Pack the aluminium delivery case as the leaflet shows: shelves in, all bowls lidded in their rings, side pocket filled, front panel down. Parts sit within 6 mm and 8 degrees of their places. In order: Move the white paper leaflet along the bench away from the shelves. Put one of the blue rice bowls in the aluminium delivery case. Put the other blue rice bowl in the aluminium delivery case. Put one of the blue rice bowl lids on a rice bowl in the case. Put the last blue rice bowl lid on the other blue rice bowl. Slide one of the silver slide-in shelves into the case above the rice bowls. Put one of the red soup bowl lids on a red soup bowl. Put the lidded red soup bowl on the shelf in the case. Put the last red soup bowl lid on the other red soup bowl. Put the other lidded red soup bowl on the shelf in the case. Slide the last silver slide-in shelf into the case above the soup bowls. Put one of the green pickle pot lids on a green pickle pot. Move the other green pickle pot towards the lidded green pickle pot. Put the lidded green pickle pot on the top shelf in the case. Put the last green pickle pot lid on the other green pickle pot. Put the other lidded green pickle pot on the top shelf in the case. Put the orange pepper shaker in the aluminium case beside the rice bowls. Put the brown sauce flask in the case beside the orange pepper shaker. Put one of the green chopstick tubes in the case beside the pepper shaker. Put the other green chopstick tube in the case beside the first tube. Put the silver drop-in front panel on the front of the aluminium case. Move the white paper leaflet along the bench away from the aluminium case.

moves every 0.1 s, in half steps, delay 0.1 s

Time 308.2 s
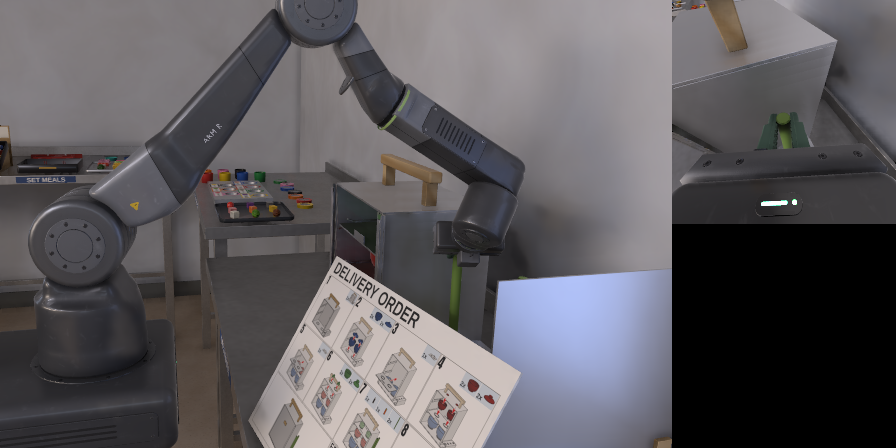C514 R557575511505550586600499495016e490475457

R498508499
R498508499
R498508499
R498508499
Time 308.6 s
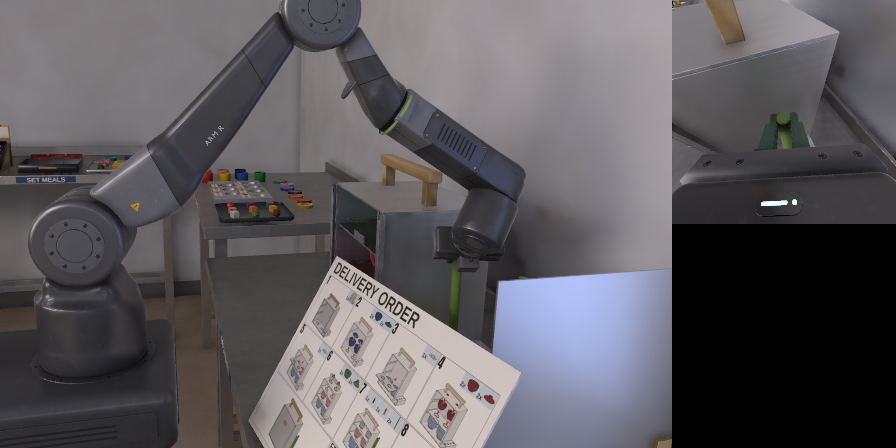C514 R557577511505550586600500495016e491476457

R497510501
R497510501
R498510499
R498508499
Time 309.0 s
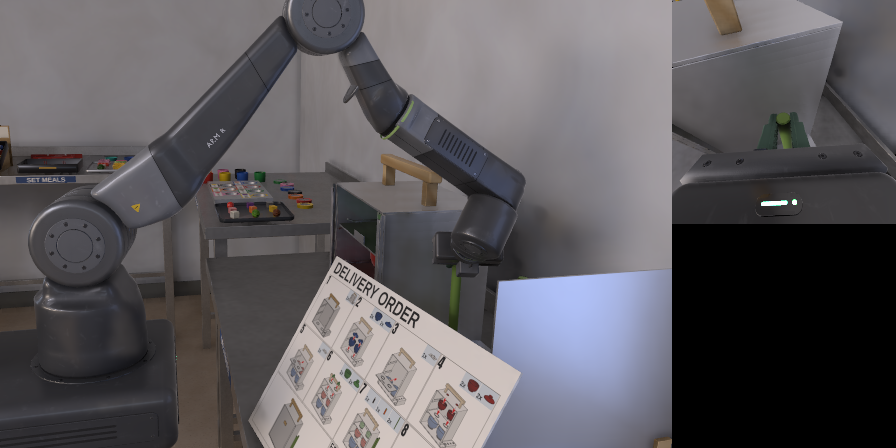C514 R557580511505550586600500495016e493477457

R498508499
R498508499
R498508499
R498506499
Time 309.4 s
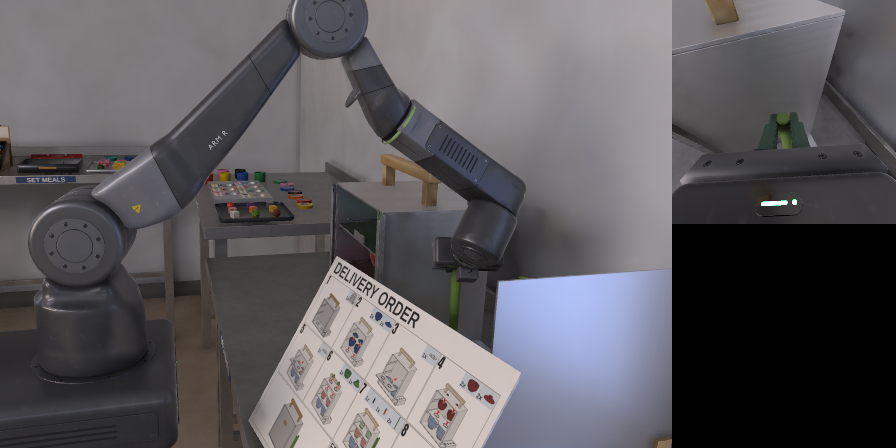C514 R557582511505550586600500495016e494479457

hold
hold
hold
R497500501500500500513
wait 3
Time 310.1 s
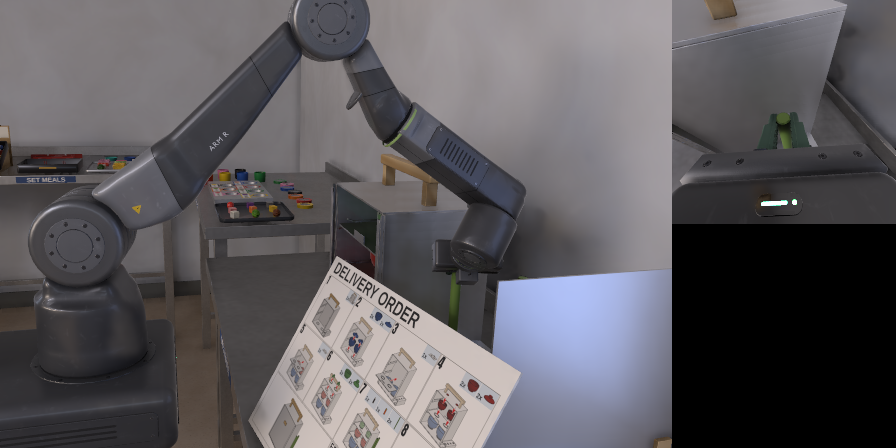C514 R557583511505550587600500495016e494479457

hold
R498498499
hold
hold
